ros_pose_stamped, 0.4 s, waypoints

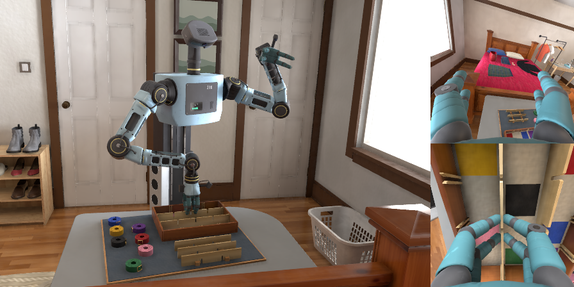R 258 -174 55, 0 0 -100, 90 -43 0, 0, tips 19 -8 130, 19 7 131, -19 7 131, -19 -8 131. L 407 158 711, 80 -59 -13, -56 -80 21, 112, tips 19 66 131, 19 -66 131, -19 -66 131, -19 66 131. Base. Camera 1416 -1171 739, -69 68 -24, 69 72 4
right_pose: {position: {x: 0.2582, y: -0.1741, z: 0.0551}, orientation: {x: 0.845, y: 0.535, z: 0.001, w: 0.001}}
right_gripper: {position: 0.0000}
right_thumb: {thumb_x: 0.0186, thumb_y: -0.0079, thumb_z: 0.1298}
right_index: {index_x: 0.0186, index_y: 0.0070, index_z: 0.1307}
right_middle: {middle_x: -0.0186, middle_y: 0.0070, middle_z: 0.1308}
right_ring: {ring_x: -0.0186, ring_y: -0.0077, ring_z: 0.1306}
left_pose: {position: {x: 0.4071, y: 0.1578, z: 0.7109}, orientation: {x: 0.734, y: -0.158, z: 0.601, w: 0.275}}
left_gripper: {position: 0.1117}
left_thumb: {thumb_x: 0.0186, thumb_y: 0.0661, thumb_z: 0.1310}
left_index: {index_x: 0.0186, index_y: -0.0661, index_z: 0.1310}
left_middle: {middle_x: -0.0186, middle_y: -0.0661, middle_z: 0.1310}
left_ring: {ring_x: -0.0186, ring_y: 0.0661, ring_z: 0.1310}
base: {forward: 0.0000, left: 0.0000, turn_left: 0.000}

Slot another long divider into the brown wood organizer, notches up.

right_pose: {position: {x: 0.2582, y: -0.1744, z: 0.0545}, orientation: {x: 0.845, y: 0.535, z: 0.002, w: 0.001}}
right_gripper: {position: 0.0036}
right_thumb: {thumb_x: 0.0186, thumb_y: -0.0107, thumb_z: 0.1297}
right_index: {index_x: 0.0186, index_y: 0.0096, index_z: 0.1306}
right_middle: {middle_x: -0.0186, middle_y: 0.0097, middle_z: 0.1307}
right_ring: {ring_x: -0.0186, ring_y: -0.0105, ring_z: 0.1305}
left_pose: {position: {x: 0.4073, y: 0.1576, z: 0.7109}, orientation: {x: 0.733, y: -0.158, z: 0.601, w: 0.275}}
base: {forward: -0.0001, left: 0.0000, turn_left: 0.000}
